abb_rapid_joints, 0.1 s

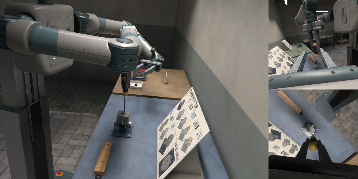R joints 85 0 -86 112 -93 95 65, 412 119 253, 0 0 -100, -72 69 0, 33. L joints 70 72 -100 100 -4 70 62, 450 262 286, -17 -99 -3, -99 17 1, 56. Torso joints 822. Base. Camera 743 -910 660, -25 90 -37, 96 29 6
T_ROB_R: MoveAbsJ [85.4,0.2,-86.3,111.6,-93.3,95.0,65.0], vmax, fine, tool0;
T_ROB_R: g_MoveTo 32.8;
T_ROB_L: MoveAbsJ [70.5,72.5,-100.4,99.9,-3.6,70.3,61.7], vmax, fine, tool0;
T_ROB_L: g_MoveTo 56.2;
Set_torso [822.2];
Set_base [0.0,0.0,0.0];

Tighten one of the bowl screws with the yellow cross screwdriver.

T_ROB_R: MoveAbsJ [86.1,0.4,-86.9,111.5,-92.8,94.2,29.1], vmax, fine, tool0;
T_ROB_R: g_MoveTo 0.0;
